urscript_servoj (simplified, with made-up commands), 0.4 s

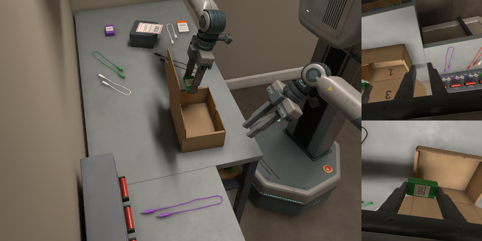R joints 91 26 -99 108 73 -85 100, 617 -98 141, 24 -8 -97, 29 96 -1, 72. L joints 56 54 -65 137 40 -81 59, 572 200 158, 61 -19 -77, 30 95 0, 29. Torso joints 727. Base. Camera 1112 706 983, -33 -58 -74, -87 49 1
right: servoj([1.5864, 0.4605, -1.7272, 1.8825, 1.2788, -1.4759, 1.7457])
right: rq_move(112)
left: servoj([0.9744, 0.9345, -1.1295, 2.3974, 0.6936, -1.4154, 1.0351])
left: rq_move(196)
set_torso([0.727])
set_base([0.000, 0.000, 0.0000])

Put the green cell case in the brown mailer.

right: servoj([1.5701, 0.1626, -1.6960, 1.4776, 1.3096, -1.4684, 1.6521])
right: rq_move(122)
left: servoj([0.9750, 0.9356, -1.1285, 2.3987, 0.6955, -1.4146, 1.0349])
set_base([0.000, 0.000, -0.0004])
